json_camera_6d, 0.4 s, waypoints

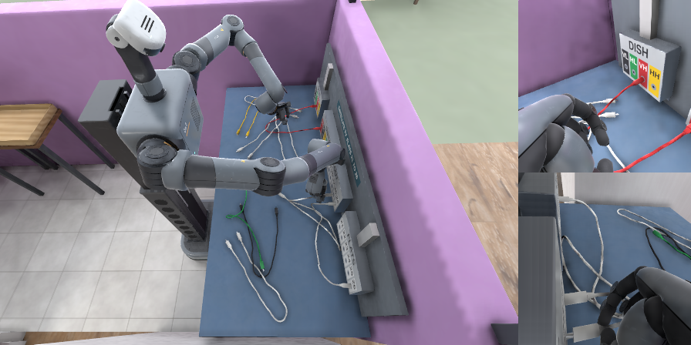R 274 101 1010, 46 54 71, -54 80 -25, 0, tips 15 37 108, 24 52 109, 6 45 64, -14 43 56. L 135 -257 1156, 43 58 69, -12 79 -60, 6, tips 18 -31 107, 25 -62 109, 6 -44 75, -13 -40 67. Base. Camera 984, -4 -53 -85
{"right": {"position": [0.274, 0.101, 1.010], "rotation": [0.704, 0.268, -0.658, -0.543, 0.800, -0.255], "gripper": 0.000, "thumb": [0.015, 0.037, 0.108], "index": [0.024, 0.052, 0.109], "middle": [0.006, 0.045, 0.064], "ring": [-0.014, 0.043, 0.056]}, "left": {"position": [0.135, -0.257, 1.156], "rotation": [0.895, -0.175, -0.410, -0.118, 0.793, -0.597], "gripper": 0.006, "thumb": [0.018, -0.031, 0.107], "index": [0.025, -0.062, 0.109], "middle": [0.006, -0.044, 0.075], "ring": [-0.013, -0.040, 0.067]}, "base": [0.000, 0.000, 0.000]}

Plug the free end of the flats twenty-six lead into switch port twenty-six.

{"right": {"position": [0.280, 0.098, 1.007], "rotation": [0.702, 0.268, -0.660, -0.543, 0.801, -0.253], "gripper": 0.000, "thumb": [0.019, 0.051, 0.100], "index": [0.023, 0.038, 0.100], "middle": [0.006, 0.045, 0.064], "ring": [-0.013, 0.043, 0.056]}, "left": {"position": [0.136, -0.257, 1.156], "rotation": [0.896, -0.175, -0.409, -0.118, 0.793, -0.597], "gripper": 0.006, "thumb": [0.018, -0.031, 0.107], "index": [0.025, -0.062, 0.109], "middle": [0.006, -0.044, 0.075], "ring": [-0.013, -0.040, 0.067]}, "base": [0.000, 0.000, 0.000]}
